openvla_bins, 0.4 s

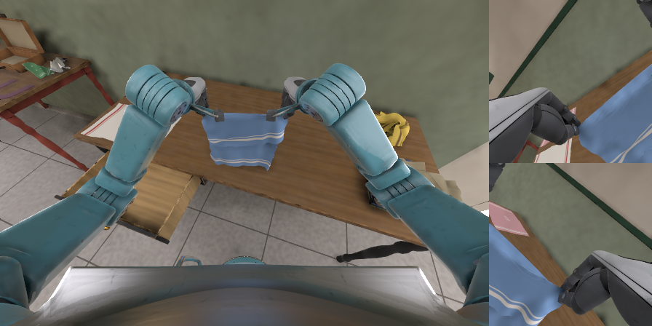R 118 -152 470, 0 27 96, 0 -96 27, 0, tips 16 31 124, 21 45 124, 4 43 124. L -117 -151 470, 0 26 96, 1 96 -26, 0, tips 14 -41 123, 22 -47 125, 5 -43 123. Base. Head 0 55. Camera 1400, 0 -57 -82

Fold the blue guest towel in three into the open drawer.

128 128 128 128 128 128 0 128 128 128 128 128 128 128 128 128 128 128 128 128 128 128 0 128 128 128 128 128 128 128 128 128 109 225 116 128 128
